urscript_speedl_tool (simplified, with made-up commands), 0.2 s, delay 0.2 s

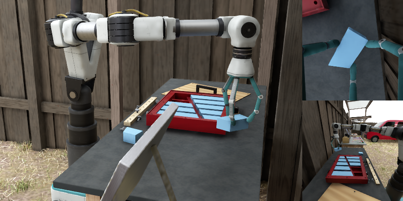R 282 406 1109, 0 100 -1, 47 -1 -88, 62, tips 0 -38 199, 31 20 199, -31 20 199. Base. Camera 521, 0 30 96, 100 0 0

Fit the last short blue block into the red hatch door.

speedl(in_tool([0.151, -0.253, -0.006, -0.02, -0.05, -1.68]), a=5)
rq_move(187)
set_thumb([0.000, 0.005, 0.000])
set_index([-0.007, 0.003, 0.002])
set_middle([0.000, 0.000, 0.000])
set_base([0.000, 0.000, 0.00])
